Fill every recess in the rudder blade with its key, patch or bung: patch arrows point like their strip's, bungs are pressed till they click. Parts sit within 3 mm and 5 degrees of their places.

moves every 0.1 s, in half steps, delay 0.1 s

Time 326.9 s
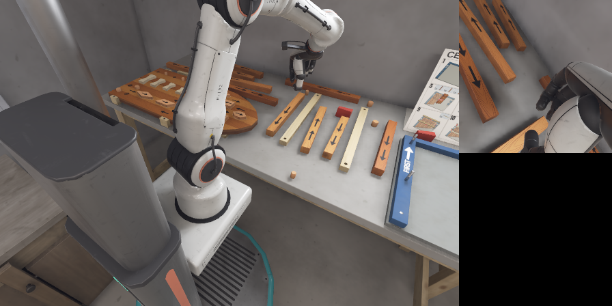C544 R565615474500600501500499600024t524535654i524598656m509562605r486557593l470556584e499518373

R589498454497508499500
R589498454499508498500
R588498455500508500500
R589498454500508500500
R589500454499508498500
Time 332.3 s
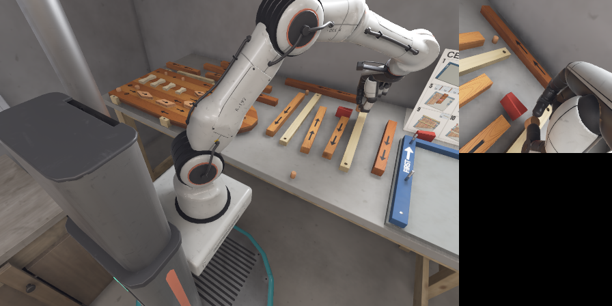C544 R620620439501600500522500598006t524546655i526582657m509564591r485559581l469559573e526530370

R390498518
R390498521499498503500
R392498520499498503500
R390498518499496503500
R390498518
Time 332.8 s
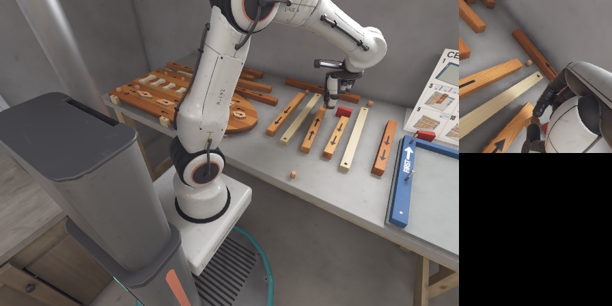C544 R593620445501600500520500598006t524546655i526582657m509564590r485561580l468560573e504519367

R392498520
R393498519499496503500
R392498520
R392498520501498502500
R392498520501498502500
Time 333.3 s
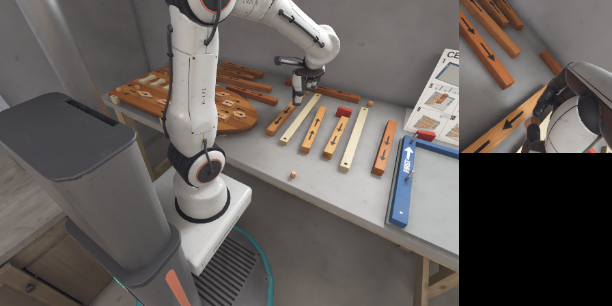C544 R560620451501600500518500598006t524546655i526582657m509564590r485561580l468560573e486514360

R392498520501496502500
R393500519
R392500517
R392498520499498503500
R392498520499496503500
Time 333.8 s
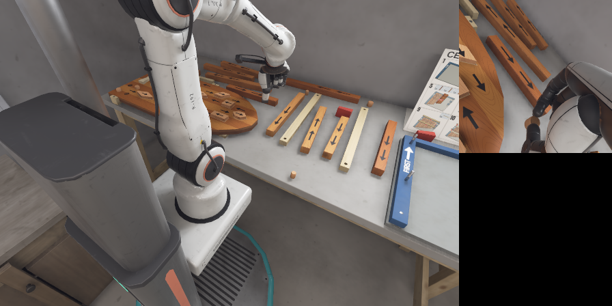C544 R530620457501600500516500599006t524546655i526582657m509564590r485561580l468560573e474513349

R393498519
R393498519502498503500
R392498520502496503500
R393500519
R392498520
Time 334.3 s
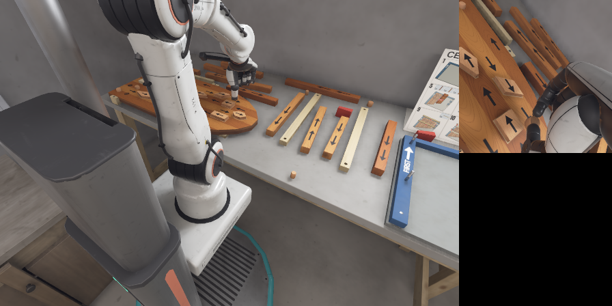C544 R501620463501600500514500599006t524546655i526582657m509564590r485561580l468560573e472514339

R392498520501498502500
R392498520
R393500519500496504500
R392500520
R392500520
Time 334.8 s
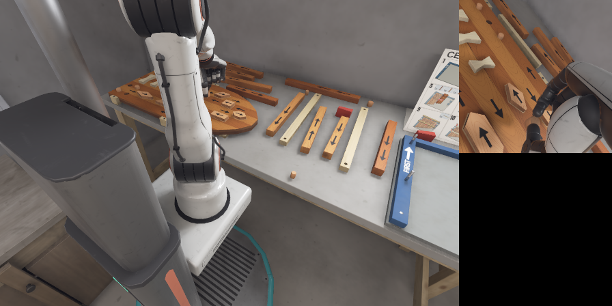C544 R474620468502600500512500599006t524546655i526582657m509564590r485561580l468560573e477514340

R390500521499498503500
R393500519
R393498519499496503500
R393498519
R394500521
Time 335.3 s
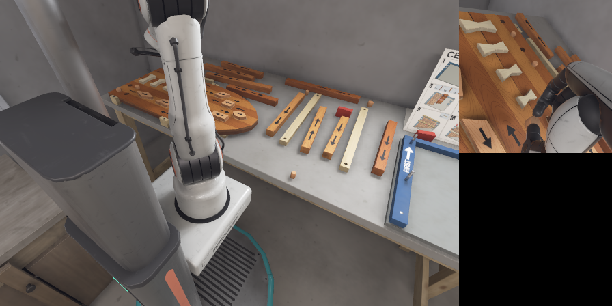C544 R441620475502600500510500600006t524546655i526582657m509564590r485561580l468560573e477513352

R394500521502498503500
R396498519502496503500
R395498518
R393498519499498503500
R396498519t502511495i501491495m500501499l501500499
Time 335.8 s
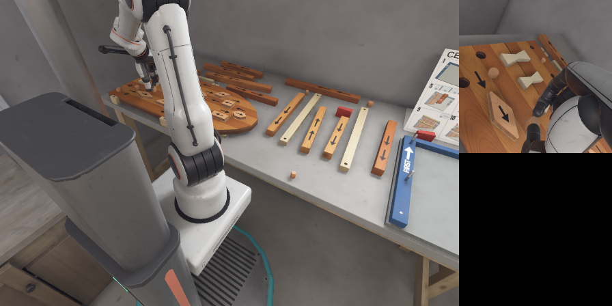C544 R414620480501600500508500600006t524546655i526582657m509564590r485561580l468560573e468515366

R394498521499496503500
R395500518
R404504517
R422514515502498503500
R447518510
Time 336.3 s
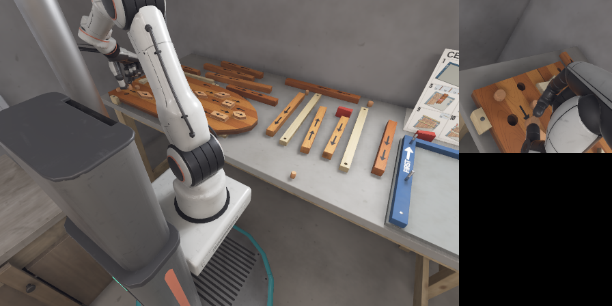C544 R385621486501600499507501600006t525546655i525582657m509565589r485561580l469560572e453521380

R474516505501498502500
R494508502
R502502499
hold
R502498499501500502500
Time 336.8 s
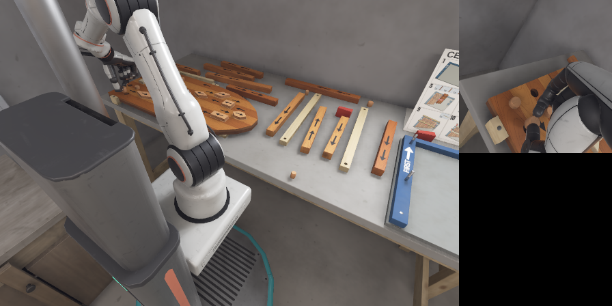C544 R377625487501600500505500600006t525546655i525582657m509565589r485561580l469560572e448524383

hold
hold
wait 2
R506500498
hold
hold
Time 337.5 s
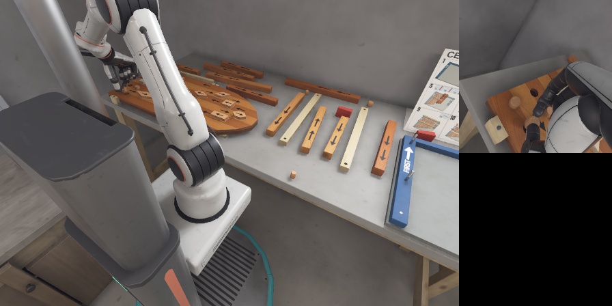C544 R378625487500600500505500600006t525546655i525582657m509565589r485561580l469560572e448524383

hold
R503498498
R506502498
R508506497
R506508498
R504506500
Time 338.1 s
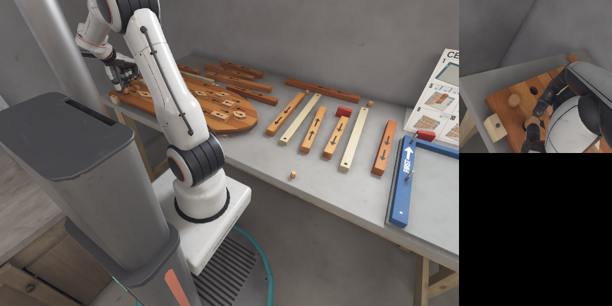C544 R379626487500600500505500600006t525546655i525582657m509565589r485561580l469560572e448523383

R504506500
R502504499
R502504499
R502504499
R502506499
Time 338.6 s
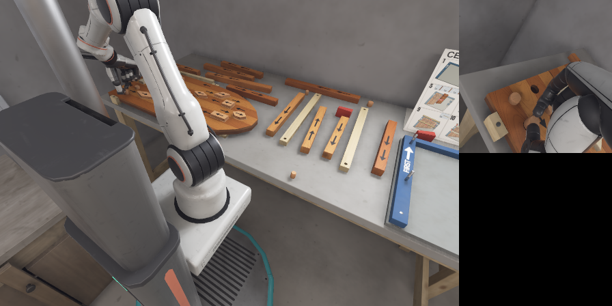C544 R379627487500600500505500600006t525546655i525582657m509565589r485561580l469560572e448524383

R502506499
hold
hold
R502506499t501513494i502489495m500499501l501499501
R503508498t502520491i503483491r500500501
R503510498t503523488i504479488
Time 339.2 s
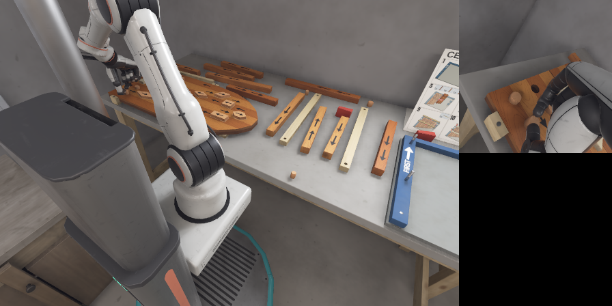C544 R379628487500600500505500600006t525546655i526582657m509564589r485561580l469559572e448524383

R502512496t503524488r500500499
R502516496
R501516497t503523489i502478487m500500499r500501499l500501499
R501518497
R502522496
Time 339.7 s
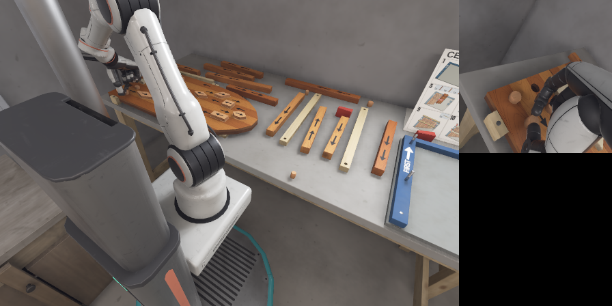C544 R379629487500600501505500600005t524547654i528582657m509564590r486561580l469559573e448524383

R504524495
R504526495
R504528495
R504524495
hold
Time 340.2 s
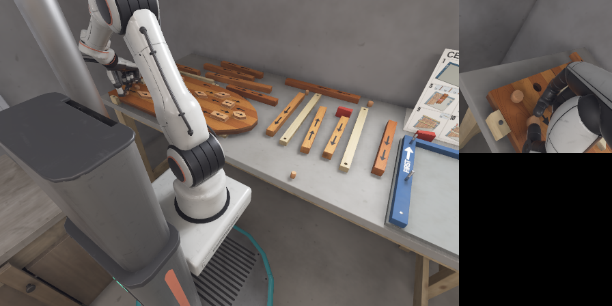C544 R379630487499600501505499600005t523546654i526582657m509564589r486561580l468560572e448524384

hold
R504518495
R503512498
R503504498
R502500499
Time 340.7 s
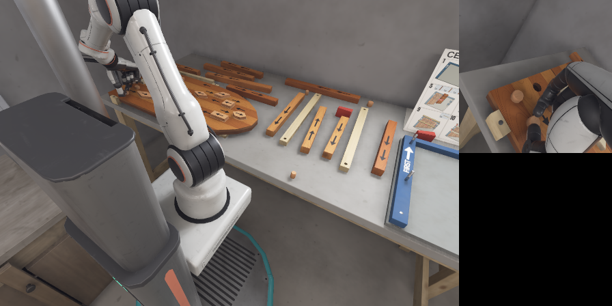C544 R379630487500600501505500600005t523546654i526582657m509564589r486561580l468560572e448524384

R503498501
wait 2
Rt502512495i502488494
R502498499t500500499i500499500
Rt500499500i500501500
Rt500498500i500502500
R503498498t500497500i500503500
Rt500497500i499503500
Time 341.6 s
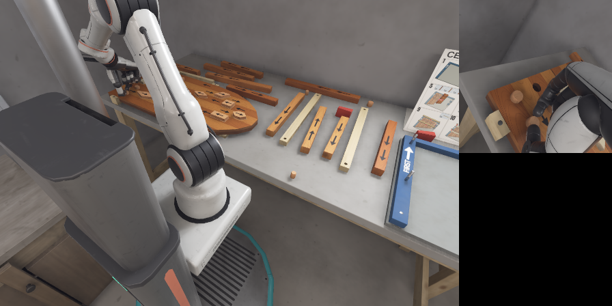C544 R379630487500600500505500600008t523544655i526583657m509564589r486561580l468560572e448524384

R502494499t500493500i499510500m500499506r500497504l501498504
R500488500i498511499m500499508r500496505l500499505
R500478500t500497500i499508499m500501510r500497509l501498504
R502470499m500500509r500499507l502497505
R508474502t501500500m500499507r500500506l501497505
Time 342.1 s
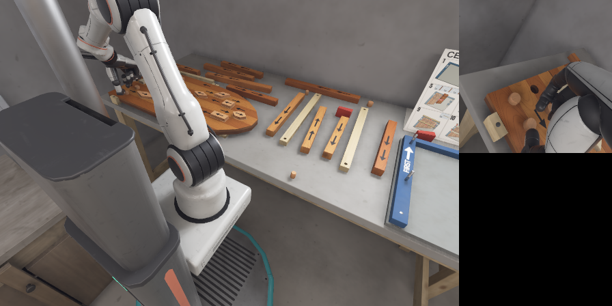C544 R379627487500600500505500600020t523538655i524595656m509563597r486557586l469558577e448524383

R514482507m500499505r500500503l501498504
R525492517500498500500r500500503l500500503
R534496523l501500502
R542498528500498500500t500501500r500500502l500500502
R546498530500496500500
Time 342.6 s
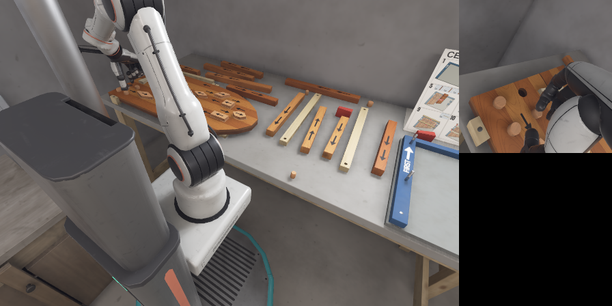C544 R385623491500600500504500600020t524538655i524595656m509562605r486557593l470555583e451523383

R546500530
R544498528500498500500
R544498528502496499500l501501501
R546498527
R545498526501498502500
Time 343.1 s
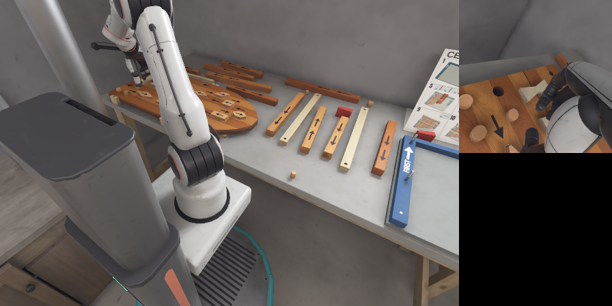C544 R397623500501600500501500600019t524539655i524595656m509562605r486557594l470555584e455522385

R544496524501498502500
R544496524500498500500
R546498523502498499500
R546500520502498499500
R544498517500496500500
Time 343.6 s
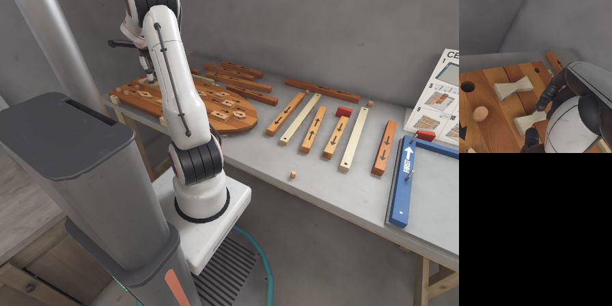C544 R408623506500600500499500600019t524539655i524595656m509562605r486557594l470556585e459522387

R544496517
R546498516
R545498511502498499500
R546498508502496499500
R547498506
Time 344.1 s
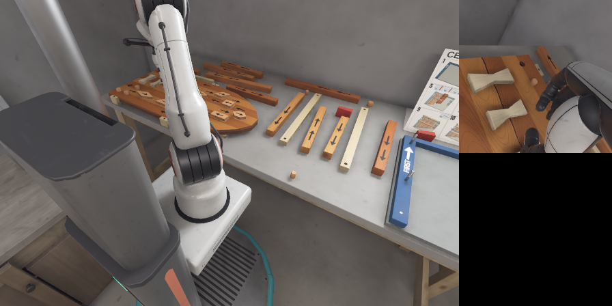C544 R422623511501600500495500600019t524539655i524595656m509562605r486557594l470556585e463522388

R547498506500498500500
R545498504
R545498500500498500500
R547498496500498500500
R549498495500498500500
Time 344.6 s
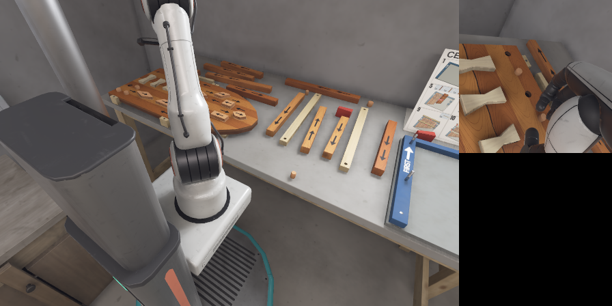C544 R433623512500600500493500600019t524539655i524595656m509562605r486557594l470556585e467521387

R545498492500498500500
R547498489500498500500
R548498486
R547498484500498500500
R546498480
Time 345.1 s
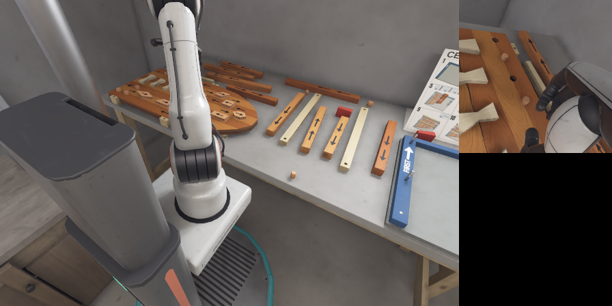C544 R445623510500600500491500600019t524539655i524595656m509562605r486557594l470556585e471519383

R546498475500498500500
R548498474500496500500
R548498471
R549498466
R548498464499498498500
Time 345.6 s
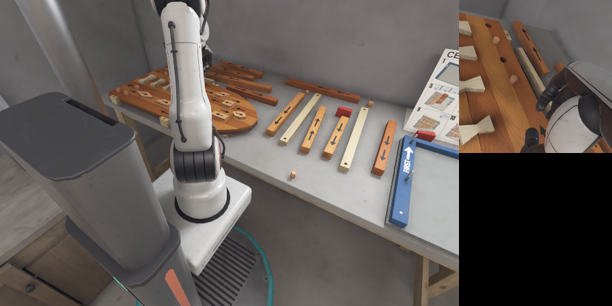C544 R459623503500600500489500599019t524539655i524595656m509562605r486557594l470556585e475516377

R549498461
R549500459
R548500457500498500500
R548498452
R548498450497498499500
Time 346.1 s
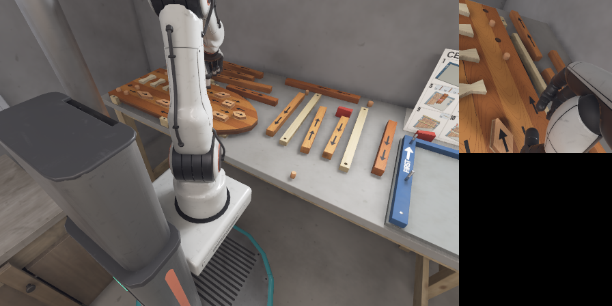C544 R471623493500600501487499599019t524539655i524595656m509562605r486557594l470556585e477514367

R549500447497498499500
R550500444
R551498439499498498500
R550500437
R549500435497498499500
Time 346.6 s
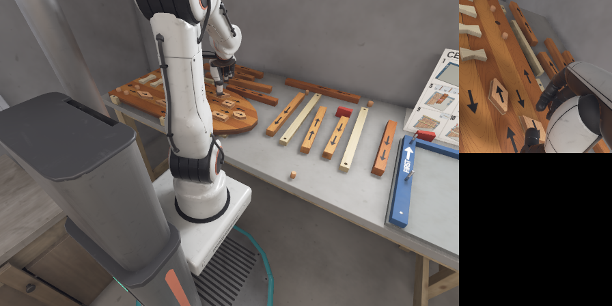C544 R486623477500600501485499599019t524539655i524595656m509562605r486557594l470556585e477513354

R551500431
R552500429497498499500
R551500427
R551500424
R552502421497498499500
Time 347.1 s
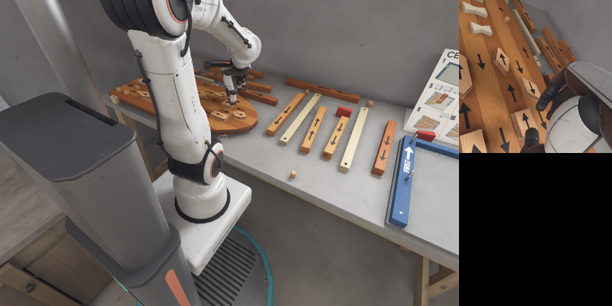C544 R499623458500600502484498599019t524539655i524595656m509562605r486557594l470556585e472514341

R551502420
R552500419494498499500
R553500416
R552502414
R552502412
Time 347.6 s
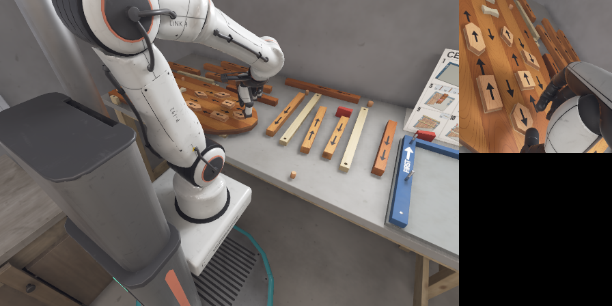C544 R512623436500600502482498598019t524539655i524595656m509562605r486557594l470556585e460517334

R552502412494498499500
R552502412
R538502430
R519502466
hold
